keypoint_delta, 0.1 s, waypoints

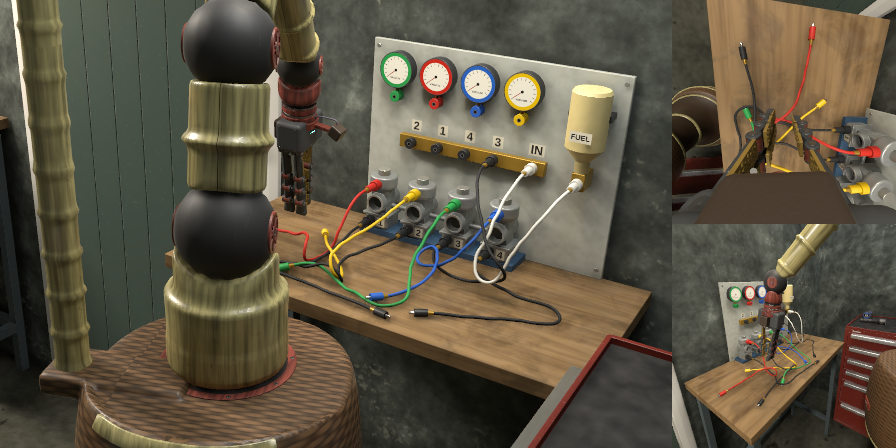R -48 619 1563, 2 99 16, 45 -15 88, 26. Base. Camera 746, 1 39 92, 100 -3 0

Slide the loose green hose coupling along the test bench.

R500500481497499478467505489 B500501500
